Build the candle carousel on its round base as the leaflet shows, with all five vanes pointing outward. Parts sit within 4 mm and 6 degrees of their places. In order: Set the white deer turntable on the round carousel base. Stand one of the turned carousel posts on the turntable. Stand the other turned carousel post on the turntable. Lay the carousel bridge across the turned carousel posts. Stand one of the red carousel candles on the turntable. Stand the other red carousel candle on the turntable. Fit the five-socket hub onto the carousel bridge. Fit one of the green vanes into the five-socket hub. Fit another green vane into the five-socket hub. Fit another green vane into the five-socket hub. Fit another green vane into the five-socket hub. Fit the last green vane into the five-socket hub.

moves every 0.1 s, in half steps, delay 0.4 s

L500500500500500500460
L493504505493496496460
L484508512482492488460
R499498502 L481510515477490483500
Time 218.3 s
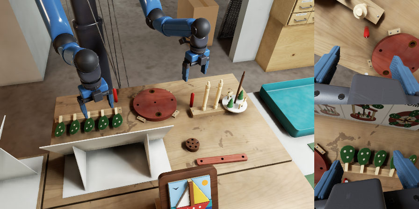C544 R443673410500600500415500447094e402639474 L542673465500600500415500447094e498636528

L483508516479492484500
L488506510487496491460
L495504504495498497473
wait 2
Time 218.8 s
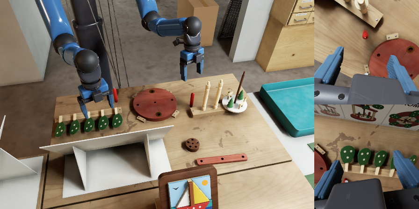C544 R443673410500600500415500447094e402639474 L538675468511598486419500442067e490644539

hold
L500498500
hold
hold
hold
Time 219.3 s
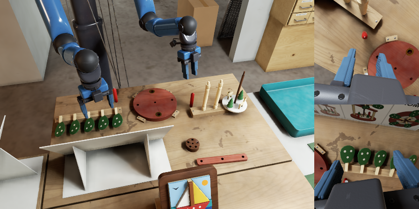C544 R443673410500600500415500447094e402639474 L538676468512598483419500441040e488645541

hold
B500503499
B500510497
B500519494
B500528491
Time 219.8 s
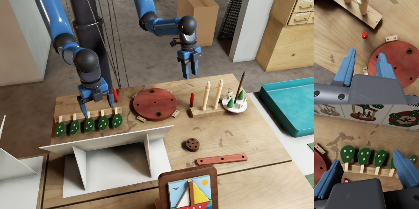C544 R443673410500600500415500447094e402639474 L538676468512598483419500441040e488645541

B499536489
B499544487
B500549485
B500553484
B500555483
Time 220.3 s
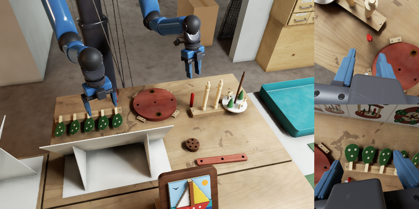C544 R447673414500600500414500449094e407639478 L543675470512598483418501443040e495645543

B500556483
B500555483
B500553484
B500548485
B500542487
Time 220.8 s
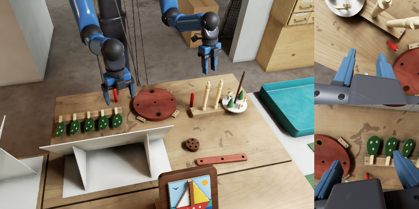C544 R464673428500600500411500454094e426639493 L563676478511598482415500448040e517645553

B500536489
B500528491
L494498498 B499519494
B499509497
hold
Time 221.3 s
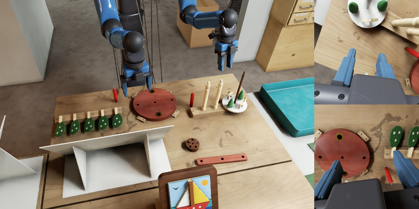C544 R481673440500600500408500460094e449639509 L583676484509598482412500453040e544645562

hold
hold
hold
hold
hold
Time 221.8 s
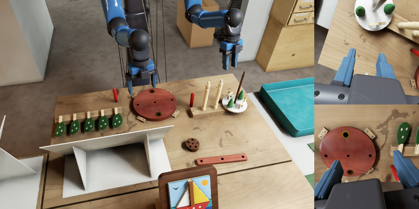C544 R483673442500600500408500461094e453639511 L586676485509598482411500454040e548645564

hold
hold
hold
L505500474513500506500
L515502450523500512500
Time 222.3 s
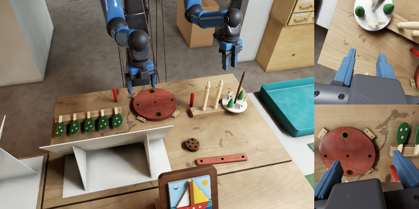C544 R483673442500600500408500461094e452639511 L586676484509598482411500454040e548645564

L518500447525500513500
L514500458519500511500
L505498479511500506500
hold
hold
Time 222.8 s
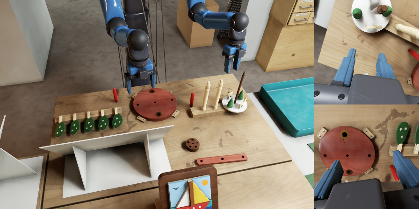C544 R483673442500600500408500461094e452639511 L588676476502600495411500454040e554636550

hold
hold
hold
L503502497
hold
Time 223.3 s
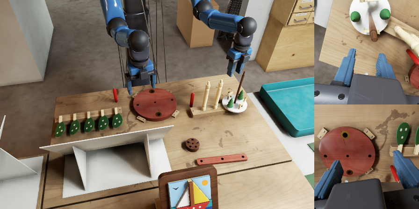C544 R483673442500600500408500461094e453639511 L588676474500600500411500454040e556632545

hold
L499498502
hold
hold
L511510481
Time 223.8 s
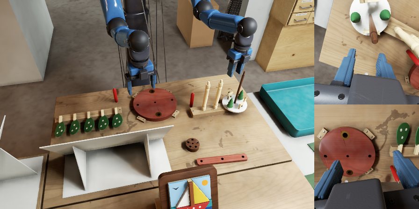C544 R483673441500600500408500461094e453639511 L589676473500600500411500454040e556632545

L520520460
L521518457
L519514462
L515512469
L512510477
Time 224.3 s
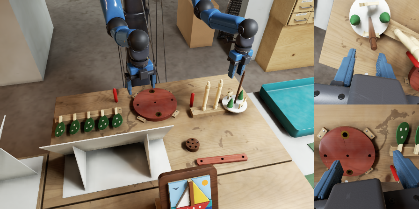C544 R483673442500600500408500461094e453639511 L590677470500600500411500454040e557630543

L506504487
hold
hold
hold
hold
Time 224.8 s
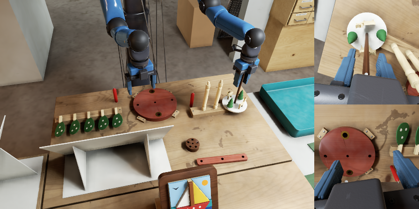C544 R483673442500600500408500461094e453639511 L595682461500600500411500454040e562620534

hold
L497498501
hold
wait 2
L502498501500500500460
hold
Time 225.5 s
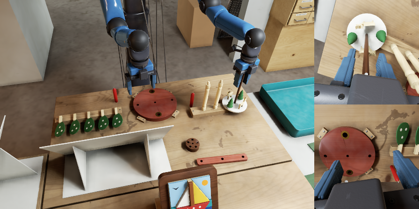C544 R483673442500600500408500461094e453639511 L595681462500600500411500454040e561620534

hold
hold
hold
hold
hold
hold
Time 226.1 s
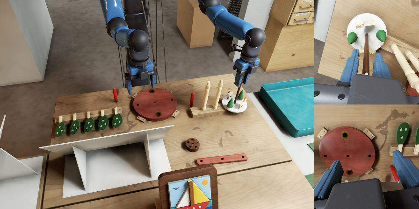C544 R483673442500600500408500461094e453639511 L595681462500600500411500454022e561620534

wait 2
R477488494492500497500 L498478499
R450476485486500493500 L498456499
R425466478480500491500 L493446489494502498500
R408458472474500489500 L481448475487504494500
R398452469472500488500 L459464448479510488500
R398452469472500488500 L435482425469518485500
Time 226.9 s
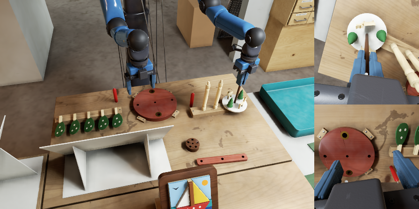C544 R481672441501600498408500461094e451639512 L595680461500600500411500454009e561620534

R406458472474500491500 L414494424469522487500
R419462476477500492500 L399498438472526490500
R443472482483500494500 L388502457480526495500
R463480489489500496500 L383504477490526499500
R482490496 L383504496498524499500
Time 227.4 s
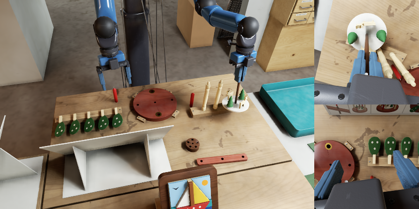C544 R454659433512595472408500461094e437644518 L584669448508598481407500464009e552624535

R494496498 L382506512504522501500
L383508527508518503500
L384508541514514503500
L388506550518512502500
L392508556521510501500
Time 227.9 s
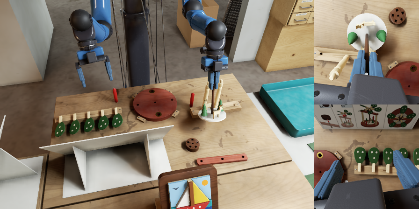C544 R442654429517591461408500460094e433645518 L552670441505595468401501487009e538630538

L393508558523508500500
L395506559523508500500
L405508554521506501500
L419510546519506500500
L440506534513504500500
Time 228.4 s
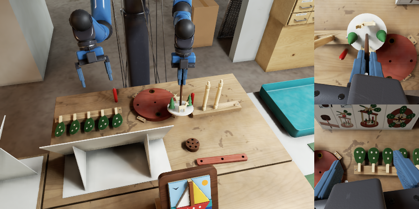C544 R442654429516591462408500461094e433645518 L523672451500598480400500499009e528632541

L462504523508502501500
L483502511
L495500502
hold
hold
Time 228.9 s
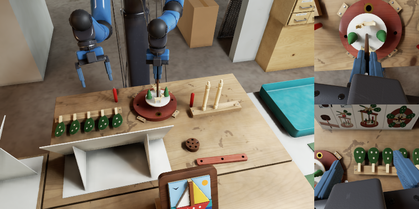C544 R442654429516591461408500461094e433645518 L499674465500600498400501505009e518632542

hold
L500502500
L503508499
L503510499
L502508501
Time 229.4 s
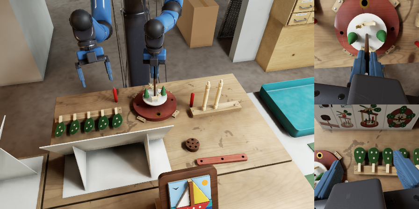C544 R442654429516591461408500461094e433645518 L497675466500600500400500505009e517632542

L500506500
L500506500
L500506500
L499508502
L500508500
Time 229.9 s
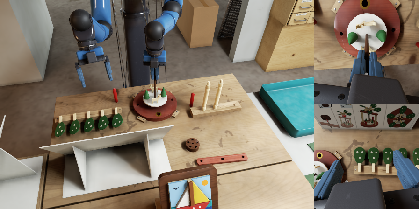C544 R442654429516591462408500461094e433645518 L497677466500600500400500505009e517632542

L500508500
L500510500
L500510500
L500510500
L500508500
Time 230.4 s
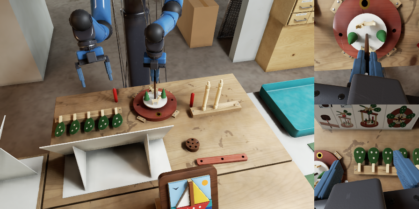C544 R442654429516591461408500461094e433645518 L497679466500600500400500505009e517632542

L500504500
hold
hold
L500502500500500500527
hold
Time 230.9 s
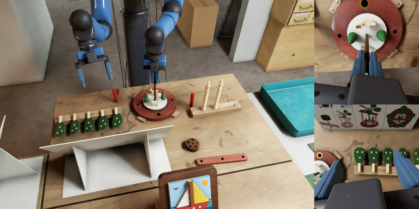C544 R442654429516591461408500461094e433645518 L497682466500600500400500505009e517632542

hold
hold
hold
hold
hold
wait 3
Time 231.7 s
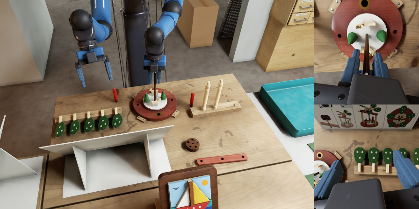C544 R442654429516591461408500461094e433645518 L497682466500600500400500505033e517632542

L499500478500500500504
L502500458
L518498455500498500500
L540498465500494500500
L575500484500488500500
L607500503500484500500
L621504518500484500500
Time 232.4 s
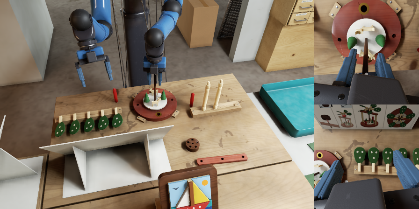C544 R442654429516591461408500461094e433645518 L498682460500600500400500505040e517627536

L621504525498484499500
L621504525498484499500
L618506520500486500500
L609506510500486500500
L594504498501488498500
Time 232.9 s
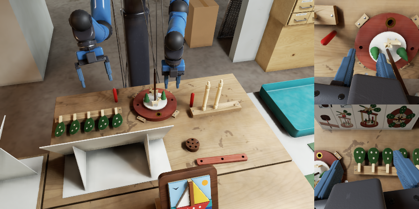C544 R442654429516591462408500461094e433645518 L520683458500600501400500494040e527629537

L563502477501492498500
L533500460
L516498459
L508498465
L503498478
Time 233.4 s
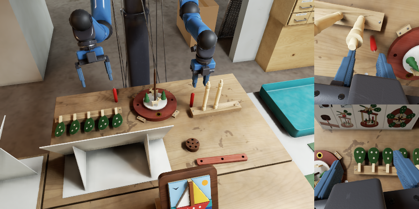C544 R442654429516591461408500461094e433645518 L552684461500600500402500480040e541631539

hold
hold
hold
hold
L498500499500500500460
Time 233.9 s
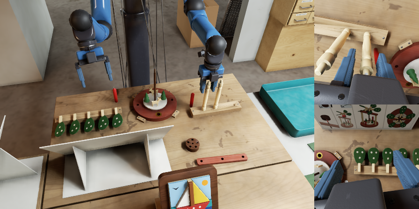C544 R442654429516591462408500461094e433645518 L556684453500600501402500479040e543623531

hold
hold
hold
L501498503
hold
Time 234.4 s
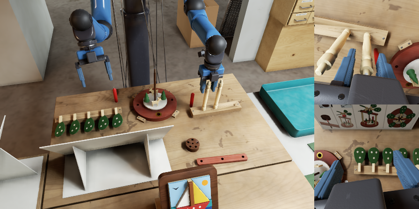C544 R442654429516591461408500461094e433645518 L556684453500600500402500479040e543623531

hold
hold
hold
hold
R506486487 L500478500
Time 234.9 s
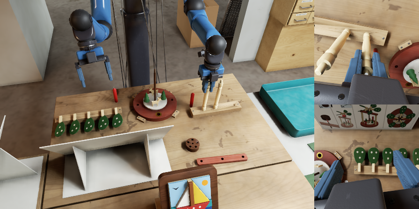C544 R442654429516591461408500461094e433645518 L556684453500600500402500479019e543623532

R512472470 L498458499
R518464460 L484450499500500500500
R519462456 L463454496
R514468465498500499500 L429470492498500499500
R508480477 L400486489496500499500
R504490489 L385496490494502498500
R499494497 L381500491494502500500
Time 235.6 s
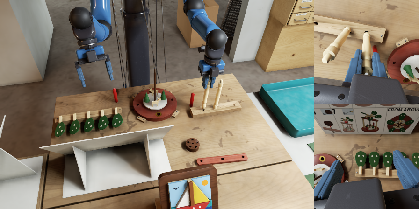C544 R445648422516591462408500461094e434639508 L553675452500600500402500479019e541623531

L381504491494500500500
L383504489494500500500
R502500501 L382506491
L380506497496502501500
L382506510
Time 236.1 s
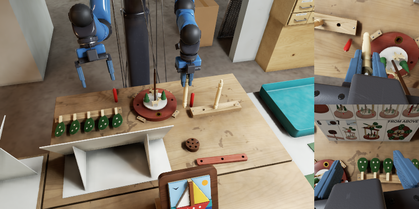C544 R447644417517591461408500461094e435637505 L528673450501600496402500480019e530624532

L388508525500500500500
L403510541506498502500
L424510554511498504500
L449508550511500504500
L471506536508500503500
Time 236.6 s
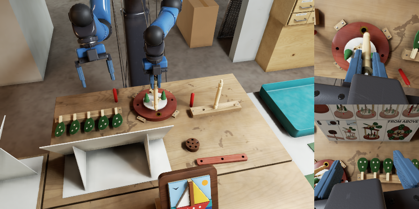C544 R447644417517591461408500461094e435637505 L491675450502600492402500480019e511620531

L487504519
L496502505502500501500
hold
L501498498
hold
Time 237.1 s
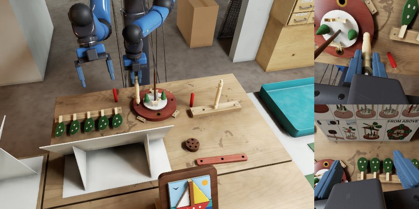C544 R447644417517590461408500461094e435637505 L476677461500600499402500479019e506622535

hold
hold
R501498503
hold
hold
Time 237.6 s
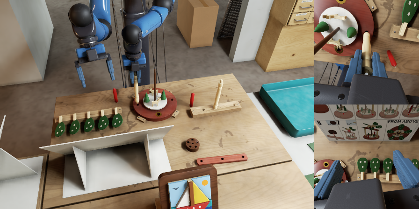C544 R447644417517591461408500461094e435637505 L475678461500600500402500479019e506622535

hold
L500502500
L502506501
L502508501
L499510502
L499510502
L500508500
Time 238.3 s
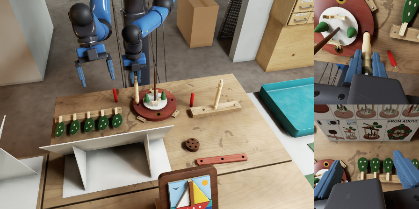C544 R447644418517591461408500461094e435637505 L475678461500600500402500479019e506622535

L500506500
L500504500
L500506500
L500508500
L499510502
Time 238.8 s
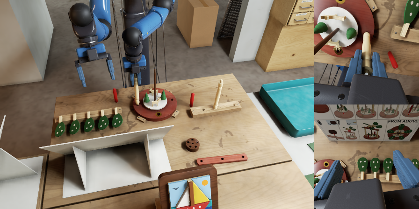C544 R447644418517591461408500461094e435637505 L475681461500600500402500479019e506622535

L499510502
L500510500
L500510500
L502506501
hold
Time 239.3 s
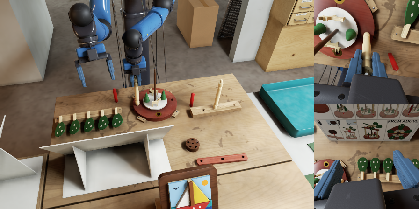C544 R447644418517591461408500461094e435637505 L475683461500600500402500479019e506622535

L500500500
hold
hold
hold
hold
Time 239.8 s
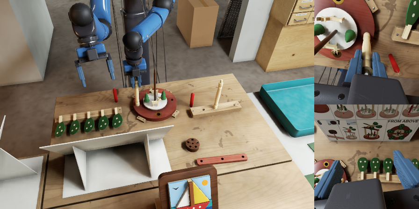C544 R447644418517590461408500461094e435637505 L475685461500600500402500479019e506622535

hold
L501500503500500500521
hold
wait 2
L500498500
hold
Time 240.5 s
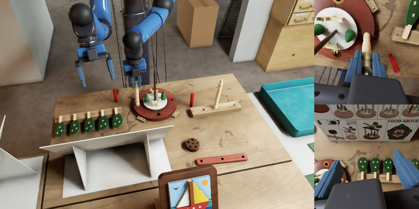C544 R447644418517591461408500461094e435637505 L475685461500600500402500479021e506622535

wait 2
L503500478
L510498459
L524494455498500499500
L536494462494500498500
L553490482490502499500
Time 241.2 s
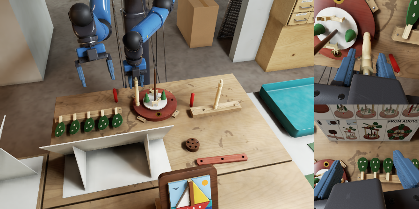C544 R447644418517591461408500461094e435637505 L475685461500600500402500479040e506622535

L568486505488504498500
L583488518488502498500
L598492521
L613500522
L617504521
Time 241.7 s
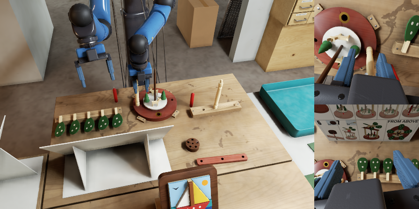C544 R447644417517591461408500461094e435637505 L483683451501600496402500480040e509617529

L617504523
L618504526
L617504528501498498500
L617504528
L616504525
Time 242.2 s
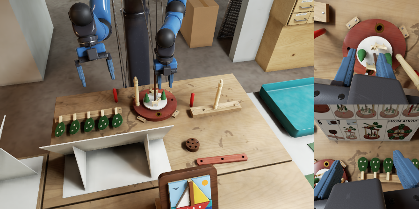C544 R447644418517590461408500461094e435637505 L515682457501600491402499481040e526634542

L617504521503498499500
L613504516
L601504503
L580502488
L550500471
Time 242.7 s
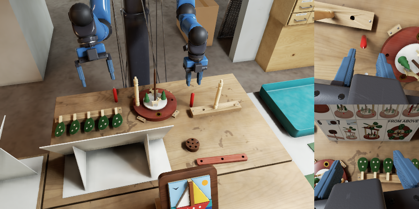C544 R447644418517590461408500461094e435637505 L548683464501600491402500480040e539638548

L523498457
L511498457
L505498468
L501498484
L501498496
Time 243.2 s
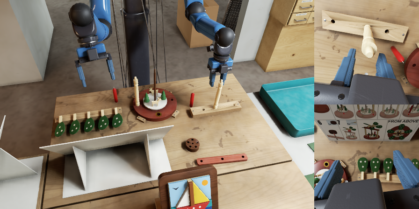C544 R447644418517590461408500461094e435637505 L570684461502600492402500479040e548631541

hold
hold
L500500500500498500460
hold
hold
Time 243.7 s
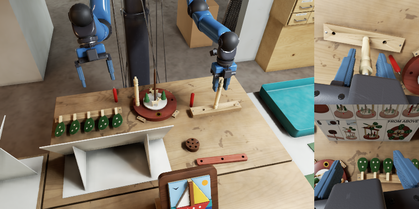C544 R447644417517591461408500461094e435637505 L571684455502600492402500479040e549628537

hold
hold
hold
hold
hold
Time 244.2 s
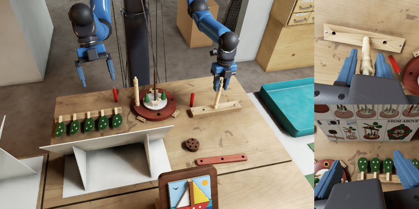C544 R447644418517591461408500461094e435637505 L571684455502600492402500478027e549627537

L499478502
L497458501
L485454501498502499500
L466460501496502501500
L434474502494500500500
L404488503492502497500
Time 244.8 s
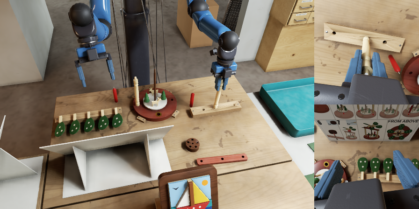C544 R447644417517591461408500461094e435637505 L571681455502600492402500478019e549628537

L389500508492502497500
L387506514494500500500
L389510527
L395512540504500501500
L409512549508500503500
